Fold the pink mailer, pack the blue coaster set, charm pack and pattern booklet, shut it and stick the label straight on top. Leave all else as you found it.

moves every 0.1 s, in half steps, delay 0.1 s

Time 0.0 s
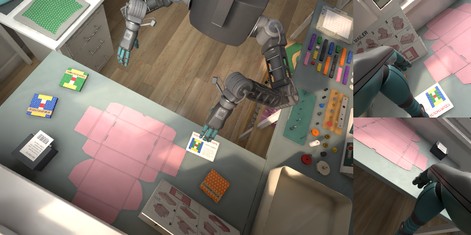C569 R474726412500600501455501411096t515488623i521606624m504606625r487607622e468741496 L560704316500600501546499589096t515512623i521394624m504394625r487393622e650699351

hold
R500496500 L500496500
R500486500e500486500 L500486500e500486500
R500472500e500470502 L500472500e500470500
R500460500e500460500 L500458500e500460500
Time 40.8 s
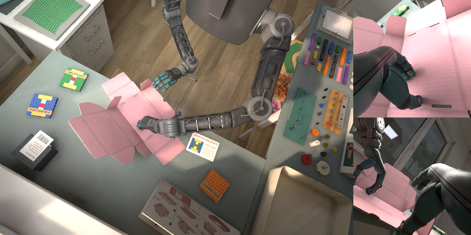C569 R513744377434553446459415467090t515494625i521599625m504599625r488600622e525732498 L500754328500600500590500457044t515482624i521424625m504423625r488423622e607686330

R486564488493500509500
R475558479493500509500
R464536473493500509500 Li499489501
R462514471493500509500
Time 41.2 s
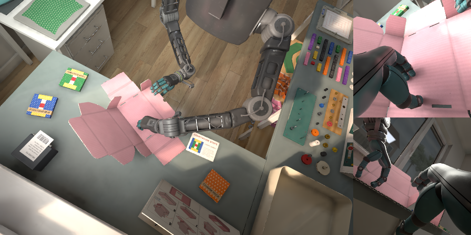C569 R510755374431546444465411471090t515494625i521599625m504599625r488600622e521734492 L500754328500600500590500457044t515482624i521424625m503423625r488423622e607686330

R475494483495500507500 Lt499501500m501500500
R494476499
R503466504505500493500 L509532505
R500464502512500486500e504496516
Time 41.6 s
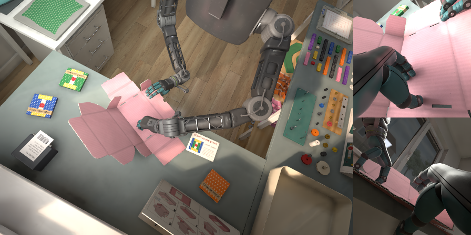C569 R504754370429540442469408475090t515494625i521599625m504599625r488600622e518735488 L500754328500600500590500457044t515482624i521424625m504424625r488423622e607686330

R494466499517500479500e498496512 Li499489501
R489466495521500475500e503498508 Lm500500501
R487466492522500473500e508500499 Lt500502500
R484468488522500471500t499503501e500504488
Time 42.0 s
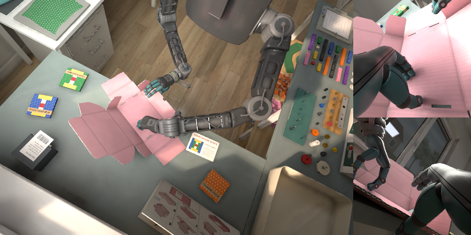C569 R503748369436556448456417464093t516492624i521599625m504599625r488600622e519734491 L500754328500600500590500457044t515482624i521424625m504424625r488423622e607686330

R480474485522500471500t499505501e490506475
R475480483524500472500e483508464
R475488481524500470500t500507501e478506457
R473494482524500470500t500506501e473506449
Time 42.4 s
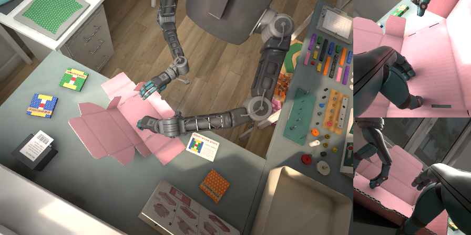C569 R500743366450576459441436452092t515492624i521599625m504599625r488600622e517735486 L500754328500600500590500457045t515483624i521424625m504424625r488423622e607686330

R475500481524500470500e468504446
R475506483524502470500e464502445 Li500490501
R478510485524502470500e462498445
R478514487524500472500t501505502e462496447
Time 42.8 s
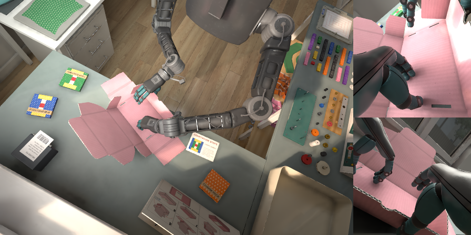C569 R495743362469591474429459442090t514494624i521599625m504599625r488600622e510736475 L500754328500600500590500457045t515483624i521423625m504424625r488423622e607686330

R482516490524500472500e463492451 Lt500500501
R487518494524502470500e463490453 Lt500499500
R492520497524502470500e466488456
R492522501524502472500e468488460
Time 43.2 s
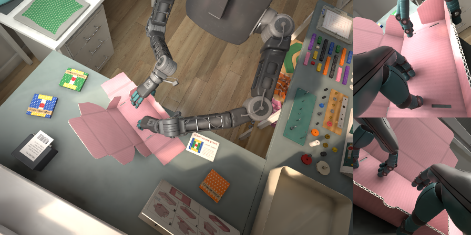C569 R493746360489599491424486437089t514495625i521599625m504599625r488600622e502734465 L500754328500600500590500457045t515483625i521424625m504424625r488423622e607686330

R499530506521502477500t502503500e480492475
R503540510516502482500 Lm499499500
R508540511514502486500t501502500
R506530511512502488500t500501500e493498495
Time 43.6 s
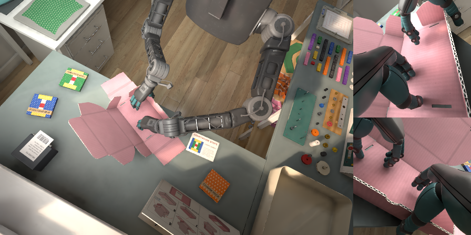C569 R494751361507600505423509437088t516497625i521599625m504599625r488600622e498733459 L500754328500600500590500457044t515483624i521424625m504424625r488423622e607686330

R501524508509502493500e488496498
R499522508
R501522510504502497500t500502501
hold
